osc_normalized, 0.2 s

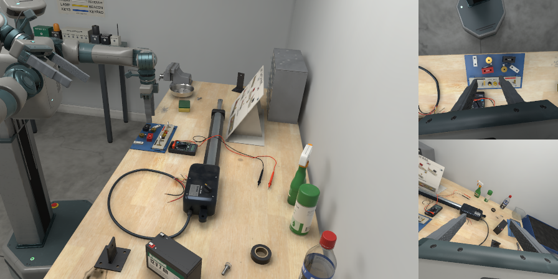R 360 -492 1360, 83 -24 -50, -12 -96 27, 128. L 547 -76 1026, 4 -1 -100, 14 99 -1, 63. Base. Camera 620 -1434 1721, 13 85 -51, 99 -12 6

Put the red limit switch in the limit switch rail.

[0.000, 0.000, 0.000, 0.000, 0.000, 0.000, -1.00, -0.003, 0.004, -0.099, 0.001, 0.008, 0.002, 0.02, 0.000, 0.000, 0.000]
